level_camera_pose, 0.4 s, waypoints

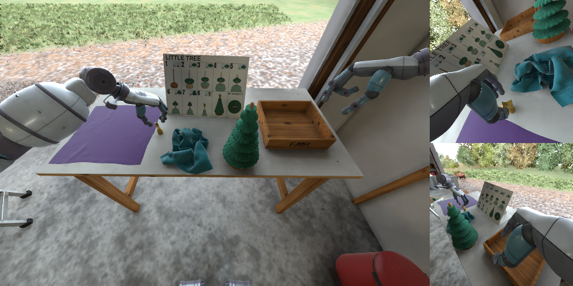R 395 296 401, -44 86 -24, -49 -1 87, 30, tips 22 23 154, 22 93 155, 9 54 93. L -271 474 507, -1 100 0, -82 -1 -57, 36, tips 22 -30 153, 30 -86 154, 6 -87 154. Base. Head 0 52. Camera 563, 0 78 62, 100 0 0
R599574350456586476451499587030t500500500i500500500m500500500 L432619377499600500418499443036t500500500i500500500m500500500 B500500500 E500500

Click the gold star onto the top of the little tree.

R599574350456586476451499587031t500499500 L432627377499600500418499443037
